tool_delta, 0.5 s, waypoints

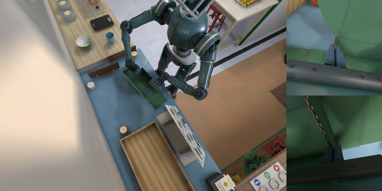R -57 1101 670, 24 95 18, -60 0 80, 3. L 28 1066 450, -71 49 -51, -59 0 81, 3. Base. Camera 1129, 0 93 37, 100 0 0

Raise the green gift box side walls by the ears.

R501499503500501501502 L482502506499498501501 B500500500
